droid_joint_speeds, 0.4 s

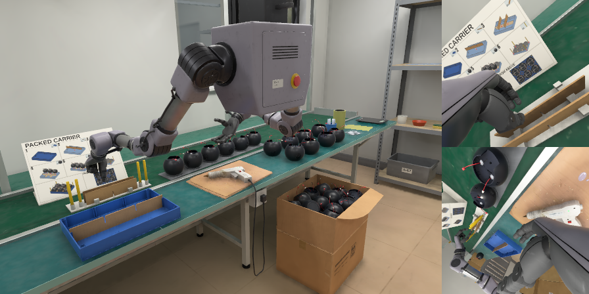R joints 16 25 95 90 -100 107, 478 -184 248, -6 98 18, 0 18 -98, 88, tips 15 -5 124, 25 98 125, 5 98 126, -15 98 122, -38 95 107. L joints 36 8 53 10 -53 -6, 673 346 95, 0 0 -100, -100 0 0, 16, tips 15 -31 124, 22 -62 126, 5 -62 125, -11 -40 66, -27 -38 59. Torso joints 540. Base. Camera -640 746 605, 72 -62 -29, -66 -75 -4

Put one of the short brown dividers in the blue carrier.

[0.00, 0.00, 0.00, 0.00, 0.00, 0.00, 0.08, 0.000, 0.000, 0.000, 0.000, 0.000, 0.000, 0.000, 0.000, 0.000, 0.000, 0.000, 0.000, 0.000, 0.000, 0.000, 0.04, -0.01, -0.35, 0.03, 0.32, -0.04, 0.87, 0.000, -0.004, 0.001, -0.002, 0.011, 0.000, 0.000, 0.005, 0.002, 0.000, 0.000, 0.000, 0.000, 0.000, 0.000, 0.000, 0.000, 0.000, 0.000]
